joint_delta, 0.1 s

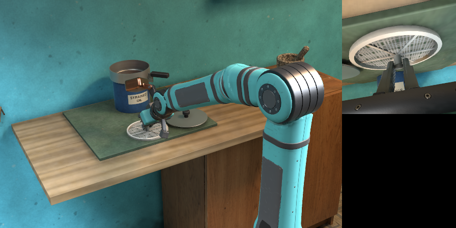R joints -25 -6 123 -1 18 1, 652 272 38, 65 30 -70, -41 91 0, 16. Base. Camera -861 366 827, 89 -11 -44, -14 -99 -4

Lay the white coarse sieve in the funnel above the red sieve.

R500492480500528500484 B500500500
